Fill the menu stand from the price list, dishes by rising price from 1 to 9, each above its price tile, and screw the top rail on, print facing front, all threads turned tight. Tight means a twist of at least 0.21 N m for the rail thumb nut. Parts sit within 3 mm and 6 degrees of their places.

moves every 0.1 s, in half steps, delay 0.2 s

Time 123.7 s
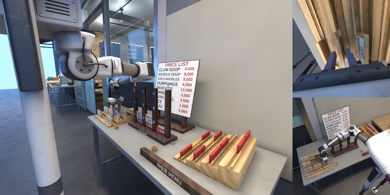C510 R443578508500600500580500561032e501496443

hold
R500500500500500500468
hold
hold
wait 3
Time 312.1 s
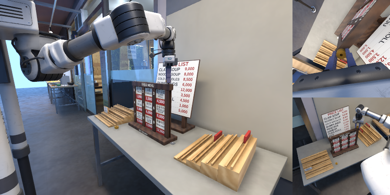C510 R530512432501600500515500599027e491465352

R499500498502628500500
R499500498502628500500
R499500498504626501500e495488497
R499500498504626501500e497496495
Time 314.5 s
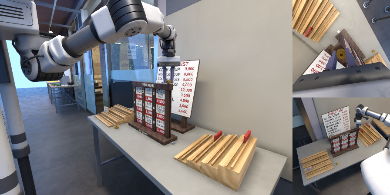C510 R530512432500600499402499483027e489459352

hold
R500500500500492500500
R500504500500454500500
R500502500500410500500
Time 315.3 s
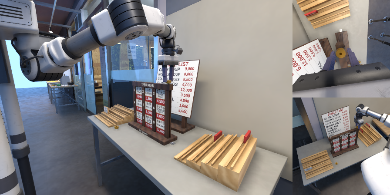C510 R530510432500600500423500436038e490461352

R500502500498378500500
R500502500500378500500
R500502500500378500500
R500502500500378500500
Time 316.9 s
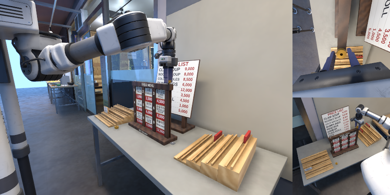C510 R530512432500600500559500580038e493470352

R500502500500378500500
R500502500500378500500
R500500500499378498500
R500500500498386500500
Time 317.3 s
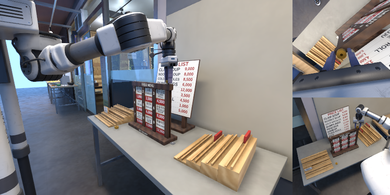C510 R530512432500600500469500595038e493470352

R500502500500424500500
R500502500500468500500
R500500500
hold
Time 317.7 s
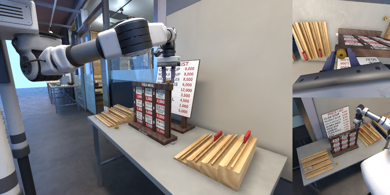C510 R530512432500600500418500557038e493473352

hold
R500500500500500500462
hold
hold
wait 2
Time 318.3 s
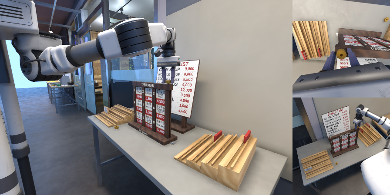C510 R530512432500600500418500557037e493473352

hold
R500500500500526500500
R500500500500574500500
R500500500502612500500e489458495
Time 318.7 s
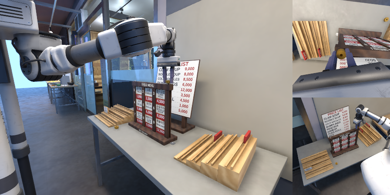C510 R530512432500600500418500557027e493473352

R500500500502626500500
R500500500502628500500
R500500498502628500500
R500500498502628500500
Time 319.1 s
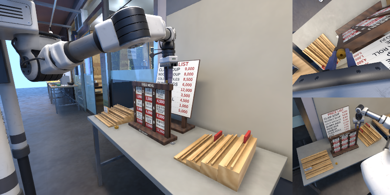C510 R530512432500600500479501598027e492467352

R500500498502628500500
R500500498504628501500
R500500498504628499500e493484494
R500500498502628499500
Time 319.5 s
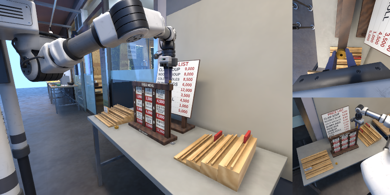C510 R530512432500600499562501578027e491463353

R500500498502628499500
R500500498502628499500e493484496
R501500496502628499500e497496495
R499500496502628500500e501508494
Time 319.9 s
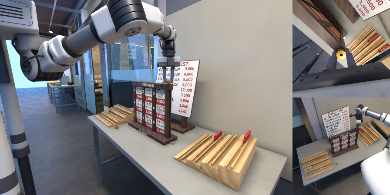C510 R530512432499600500600501502027e489459353

R499500498502628500500
R499500498502628500500e501506496
R499500498502628500500e501506496
R499500498502628500500
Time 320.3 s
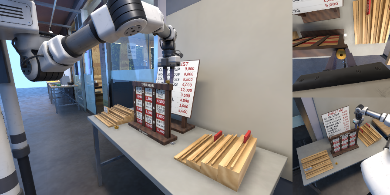C510 R530512432500600500565500424027e489458353

R499500498502628500500e499502496
R499500498502628500500
R498500500502628499500e499504494
R498500500502628499500e501508494
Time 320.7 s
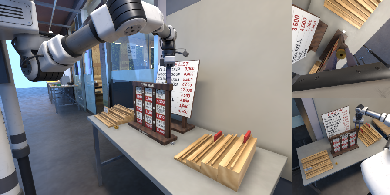C510 R531512432500600499493499400027e489458353

R498500500502628499500
R498500500502600499500
R498500500502554499500
hold
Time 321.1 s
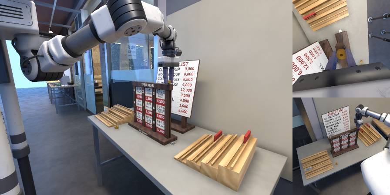C510 R530512432500600499413499451027e489458353

hold
hold
R500500500502500499511
hold
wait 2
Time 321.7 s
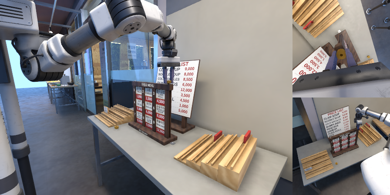C510 R530512432500600499407499464027e488456353

hold
hold
R500500500500474500500
R500500500500428500500
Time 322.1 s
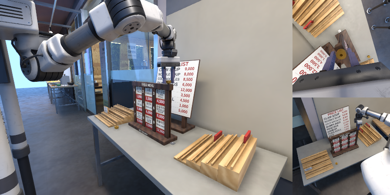C510 R530512432500600500407500463038e488457352

R500500500500392500500
R500500500498378500500
R500500500498376500500
R500500502498376500500
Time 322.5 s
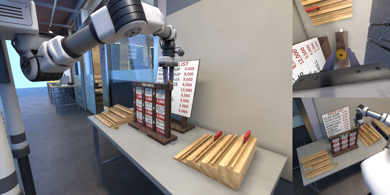C510 R530512432500600500437500422038e489459352

R500502500500376500500
R500502500500376498500
R500500500500376500500
R500500500498376500500
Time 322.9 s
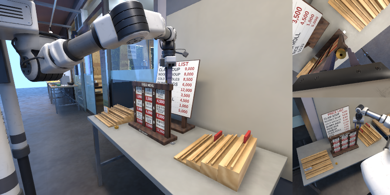C510 R530512432500600500518500402038e491464352

R500500500498376500500
R500502500499376498500
R500500500500376500500
R498500500500376500500e500498500
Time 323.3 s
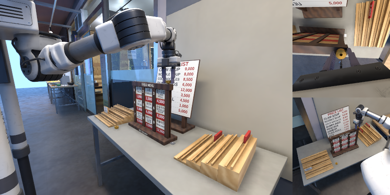C510 R530513432500600500586500449038e492468352

R500500500498376500500
R500500500499376498500
R500500500500376500500
R500500500500376500500e498490500
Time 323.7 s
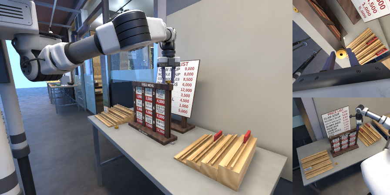C510 R530512432500600500595500532038e492469352

R500500500498376500500
R500500500499376498500
R500502500498376500500
R500502500498376500500e500500500
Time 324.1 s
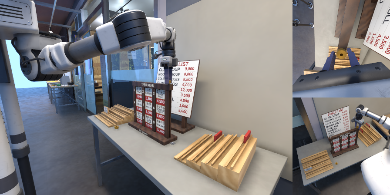C510 R530512432500600500538500593038e492469352

R500500500500402500500e495482497
R500498500500448500500
hold
hold
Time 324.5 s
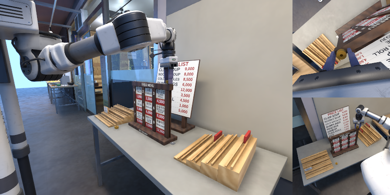C510 R530513432500600500465500594038e492470352

hold
R498500500500500500462
hold
hold
hold
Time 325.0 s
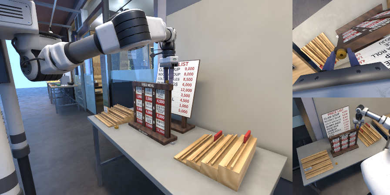C510 R530513432500600500463500593038e492469352

hold
hold
R500500498500508500500
R500500498500548500500
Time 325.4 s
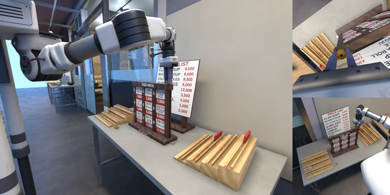C510 R530513432500600500463500593027e492469352

R500500498500594500500
R500500498502622500500
R502500499502628500500
R500500498502628500500e490468500
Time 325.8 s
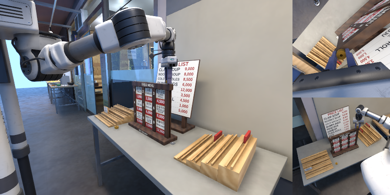C510 R530513432500600500492500600027e492468352

R500500498502628500500
R500500498502628500500
R500500498504628501500
R501500496504628501500
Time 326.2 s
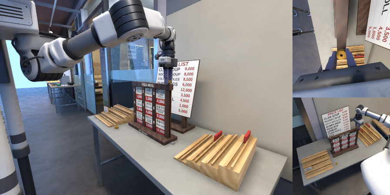C510 R530513432500600499571501570027e490462352

R501500496502628499500e497500493
R501500496502628500500
R499500496502628500500e501506496
R499500496502628500500e499500496
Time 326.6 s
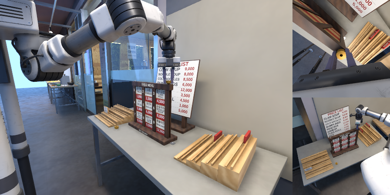C510 R530513432500600500600500490027e489458353

R499500498502628500500
R499500498502628500500e501504496
R499500498502630500500e501506496
R499500498502628500500
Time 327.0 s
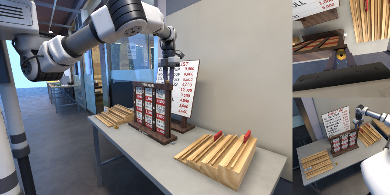C510 R531513432500600500556500417027e489458352

R499500498502628500500e501504496
R499500498502628500500
R498500500502628500500e499502496
R498500500504628501500e499506494
